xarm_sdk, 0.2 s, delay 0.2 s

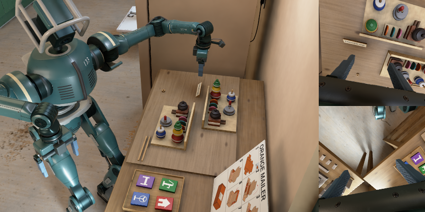R 392 -278 261, 0 0 -100, 0 100 0, 110. L 368 530 211, 0 0 -100, 51 -86 0, 79. Base. Camera 1112 -556 1088, -52 55 -65, 74 68 -2
right.set_servo_cartesian([391.7, -277.7, 261.4, 180.0, 0.0, 180.0])
right.set_gripper_position(850)
left.set_servo_cartesian([367.9, 530.0, 211.1, 179.9, -0.1, 30.4])
left.set_gripper_position(607)
base.move(0.0, 0.0, 0.0)

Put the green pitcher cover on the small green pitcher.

right.set_servo_cartesian([391.8, -277.7, 261.4, 180.0, 0.0, 180.0])
left.set_servo_cartesian([327.0, 491.5, 228.8, 179.8, 0.1, 30.4])
left.set_gripper_position(618)
